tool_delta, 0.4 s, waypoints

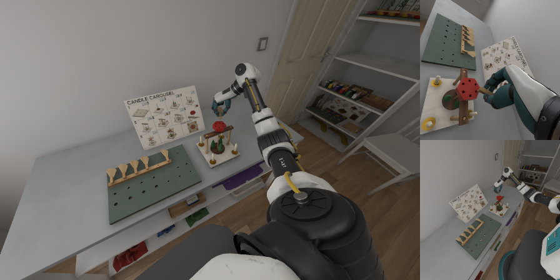R 57 434 607, -7 100 3, -100 -7 3, 7, tips 15 33 124, 24 55 125, 6 56 125, -10 43 56, -22 42 51. Base. Head -36 45. Camera 683, 1 72 69, 100 -1 0

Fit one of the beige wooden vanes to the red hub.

R500501506499502501493t502512496i499494498m500495498r500500500l500500500 B500500500
